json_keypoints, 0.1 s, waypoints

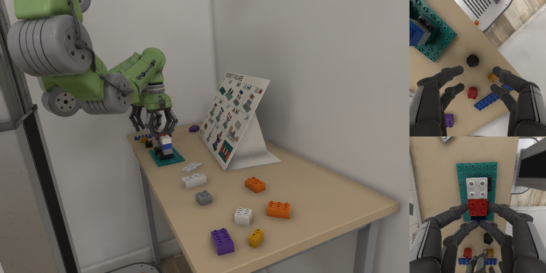R 303 123 84, 0 0 -100, -100 0 0, 32, tips 18 -23 146, 18 25 146, -18 10 147, -18 -6 147. L 277 275 76, 0 0 -100, -69 72 0, 50, tips 19 33 146, 18 -33 146, -18 -33 146, -18 33 146. Base. Camera 112 -812 363, 34 89 -31, 92 -38 -8
{"right": {"points": [303.3, 123.0, 203.9, 329.5, 122.6, 83.9, 277.2, 122.4, 83.9], "thumb": [18.1, -23.3, 146.0], "index": [18.4, 25.0, 146.1], "middle": [-18.4, 9.8, 146.6], "ring": [-18.4, -6.4, 146.6]}, "left": {"points": [276.5, 274.6, 195.6, 252.4, 300.0, 75.6, 300.9, 249.6, 75.6], "thumb": [18.6, 33.2, 146.2], "index": [18.4, -32.8, 146.2], "middle": [-18.4, -33.2, 146.5], "ring": [-18.4, 32.8, 146.4]}, "base": [0.0, 0.0, 0.000]}

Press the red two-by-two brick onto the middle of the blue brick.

{"right": {"points": [303.1, 122.7, 213.9, 343.1, 123.2, 94.0, 263.6, 121.8, 93.8], "thumb": [18.1, -38.3, 146.0], "index": [18.4, 37.9, 146.1], "middle": [-18.4, 31.9, 146.6], "ring": [-18.4, -31.0, 146.6]}, "left": {"points": [276.5, 274.0, 195.8, 252.4, 299.7, 75.8, 301.2, 249.0, 75.8], "thumb": [18.3, 33.6, 146.9], "index": [18.4, -33.6, 146.0], "middle": [-18.4, -33.9, 146.9], "ring": [-18.4, 32.7, 146.1]}, "base": [0.4, 0.1, 0.000]}
